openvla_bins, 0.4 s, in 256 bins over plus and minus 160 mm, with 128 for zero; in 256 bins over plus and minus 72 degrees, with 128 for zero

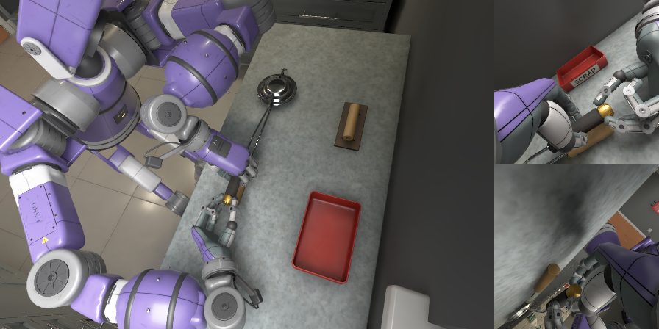R -45 83 608, 33 -87 37, -78 -3 62, 18, tips 15 28 125, 23 62 125, 6 61 126, -10 40 66. L -25 32 623, 16 44 89, -93 -23 28, 19, tips 15 -28 124, 20 -62 125, 4 -62 125, -12 -62 121. Base. Camera 633, -16 -44 -89

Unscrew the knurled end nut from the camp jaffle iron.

128 128 128 115 161 114 5 129 132 127 128 126 128 128 127 127 128 128 128 128 128 128 128 128 128 10 127 128 127 129 127 128 128 128 128 128 128 128 128 128 128
